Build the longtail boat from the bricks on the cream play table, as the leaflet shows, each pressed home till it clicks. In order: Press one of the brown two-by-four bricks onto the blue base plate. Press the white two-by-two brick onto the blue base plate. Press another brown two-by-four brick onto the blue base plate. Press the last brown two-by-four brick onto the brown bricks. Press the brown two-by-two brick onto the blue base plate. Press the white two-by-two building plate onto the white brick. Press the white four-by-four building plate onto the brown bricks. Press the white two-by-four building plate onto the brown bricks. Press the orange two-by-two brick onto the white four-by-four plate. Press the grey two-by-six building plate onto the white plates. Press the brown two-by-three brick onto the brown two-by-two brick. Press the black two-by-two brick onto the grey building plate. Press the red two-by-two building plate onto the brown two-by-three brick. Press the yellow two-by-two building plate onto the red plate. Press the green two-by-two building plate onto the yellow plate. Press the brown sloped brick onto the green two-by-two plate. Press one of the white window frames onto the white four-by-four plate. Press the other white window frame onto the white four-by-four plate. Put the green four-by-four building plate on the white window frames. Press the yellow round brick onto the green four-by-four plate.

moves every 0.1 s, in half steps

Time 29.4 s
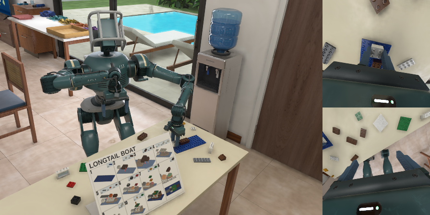C527 R448673569500600500410500456110e375629557 L532730587500600500448500585030e551659658

L502532498
L500520500
hold
L500504500
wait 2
L500502502
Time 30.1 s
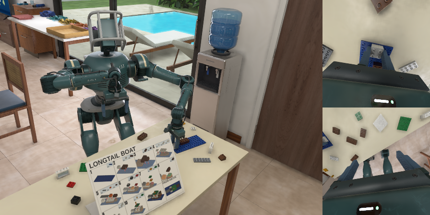C527 R448673569500600500410500456110e375629557 L532733587500600500448500585030e550661658

L498502502
hold
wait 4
L500506500
L500512500
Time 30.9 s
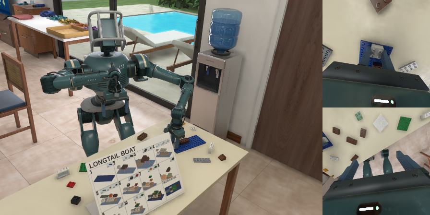C527 R448673569500600500410500456110e375629557 L532733587500600500447500585030e550661658

L500516502
L500520502
hold
L500516502
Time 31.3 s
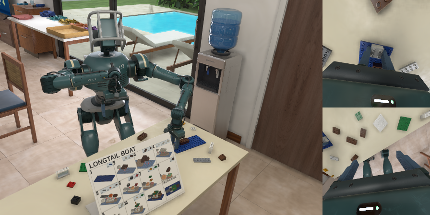C527 R448673569500600500410500456110e375629557 L532734587500600499447500585030e550662658

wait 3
L500508502
L500502500502500500511
L500500500
hold
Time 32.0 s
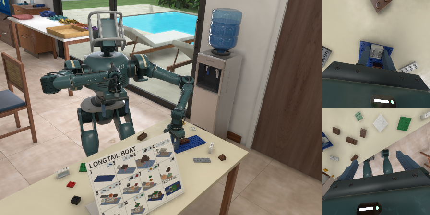C527 R448673569500600500410500456110e375630557 L532734587500600500447500585036e550662657

hold
hold
hold
L500478500
L498456500500498500540e504478502
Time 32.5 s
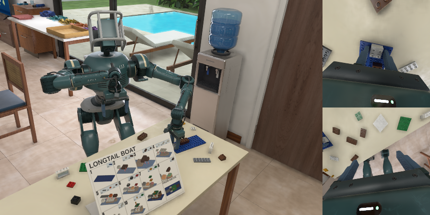C527 R448673569500600500410500456110e375629557 L532732587500600500447500585041e550661658

L486452498500492500540e504474500
L470462495500482500539
L446478490500470500500
L423492484500458500500
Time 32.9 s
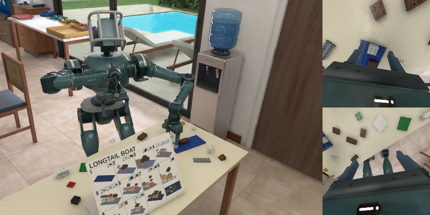C527 R448673569500600500410500456110e375629557 L525724586500600500437500578074e550657656

L405502483500450500500
L399504483500446500500
L397504481500444500500
L401502481500446500500e464508441
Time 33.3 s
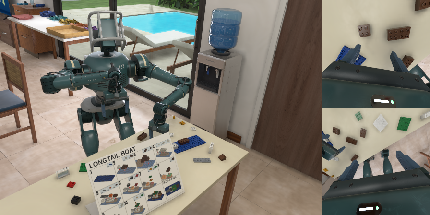C527 R448673569500600500410500456110e375629557 L504724582500600500412500548086e544661645

L413500485500452500500
L428502488500460500500
L454514491500474500500
L474522495498486500500
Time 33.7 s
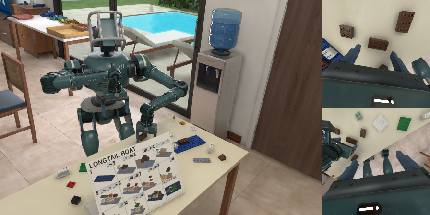C527 R448673569500600500410500456110e375629557 L489725580501600500402500521086e538662636

L490516498
L498506500500498502500
hold
hold
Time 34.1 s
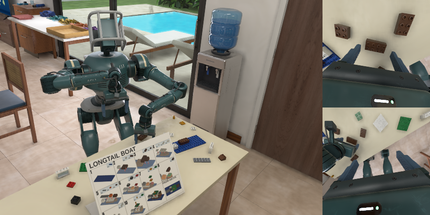C527 R448673569500600500410500456110e375629557 L488728579500600500402500518086e537664635

hold
L502516498
L504530496
L504538498
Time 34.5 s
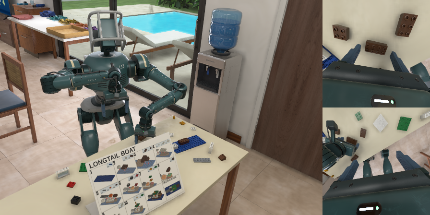C527 R448673569500600500410500456110e375629557 L488730579500600500402500518086e537665635

L502534498
L500522500
hold
hold
